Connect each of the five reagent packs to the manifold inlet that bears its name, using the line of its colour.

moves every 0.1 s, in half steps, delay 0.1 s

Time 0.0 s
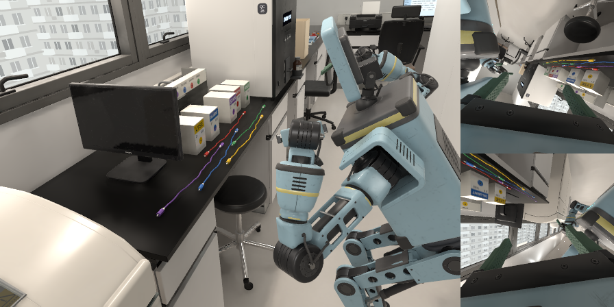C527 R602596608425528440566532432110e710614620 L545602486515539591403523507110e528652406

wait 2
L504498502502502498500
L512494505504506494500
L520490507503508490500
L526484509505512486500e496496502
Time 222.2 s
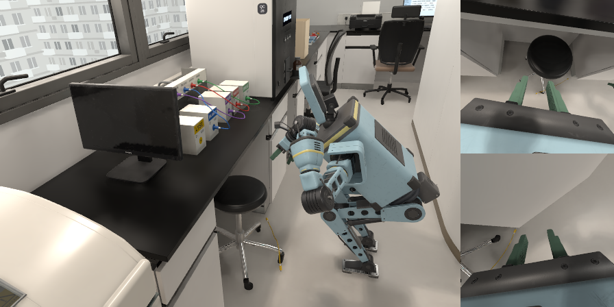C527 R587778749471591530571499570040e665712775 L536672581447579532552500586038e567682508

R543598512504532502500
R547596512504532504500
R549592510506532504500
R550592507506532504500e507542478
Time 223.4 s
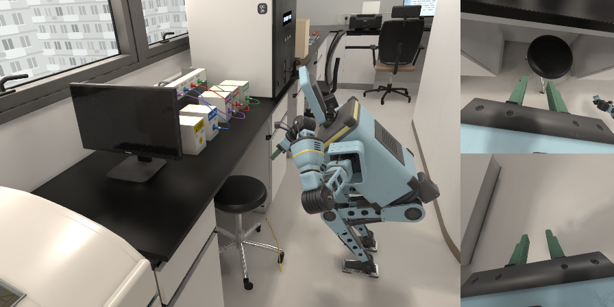C527 R624837752499582558600499502034e672742756 L536672581447579532552500586038e567682508

R542548496506520500500
R526530497504512500500
R512512499
hold
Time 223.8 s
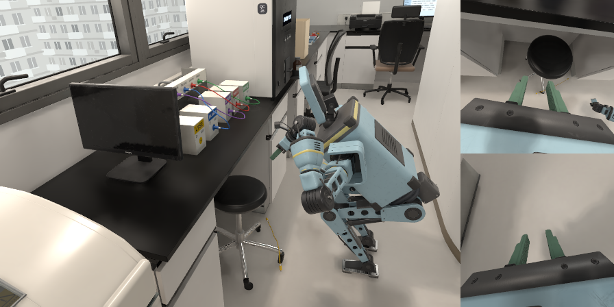C527 R632846751507578562599500489034e672748749 L536672581447579532552500586038e567682508

hold
hold
B502500503
B505501513
B510503528
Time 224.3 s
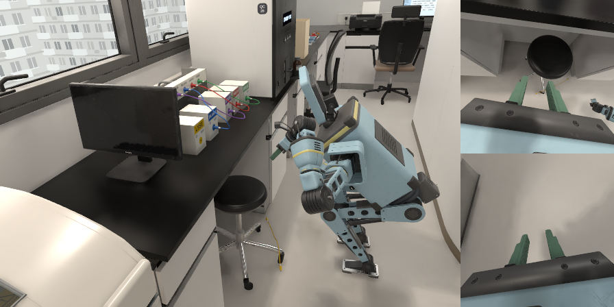C527 R632846751506578562599500490034e672748749 L536672581447579531552500586038e567682508

B515504542
B520505553
B523506562
B525507569
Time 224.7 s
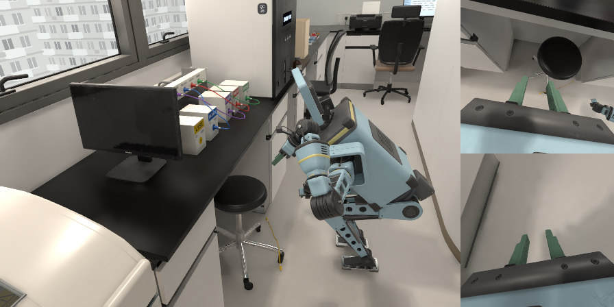C527 R611846747499579562600500502034e651748749 L535672566444579525541500591038e575682497

B525507572
B525507573
B525507570
B523506563
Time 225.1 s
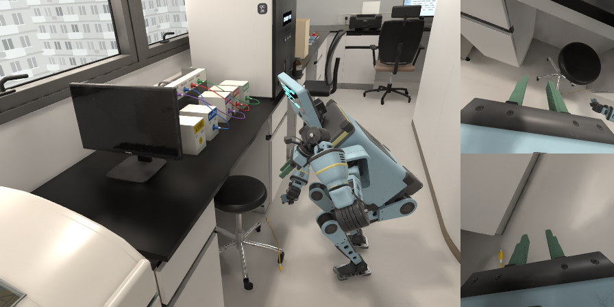C527 R574846731486579560597500523034e612748742 L539672538440579512521500598038e593682480

B519505554
B515504544
R500500500 B511503530
B506501516
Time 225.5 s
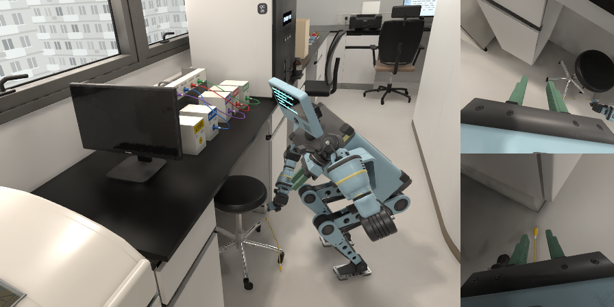C527 R550846715477579557593500538034e584748731 L546672519439579503505500600038e610682470

hold
hold
hold
hold
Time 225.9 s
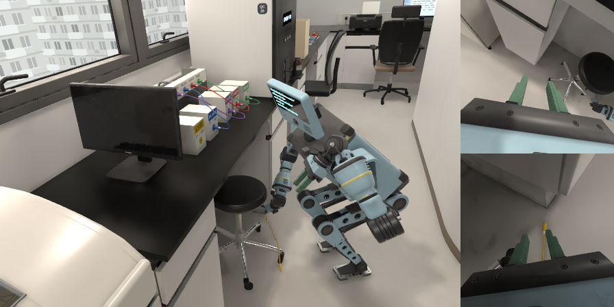C527 R544846710474579556591500542034e579748729 L548672515439579500501500600038e613682469

hold
R500510508500502500500
R499524518500506500500
R500542532500510500500
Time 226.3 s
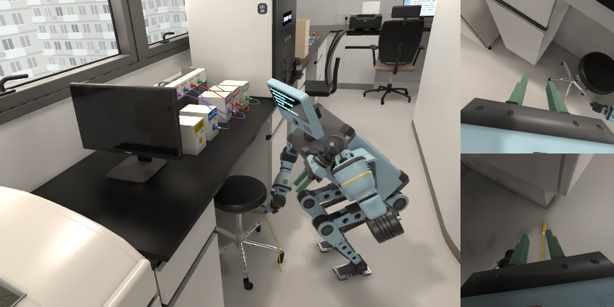C527 R544848712475579557591500541034e580749729 L548672515439579500501500600038e613682469

R500556542498514500500
R500560540498514500500
R500556530498510500500
R499544516
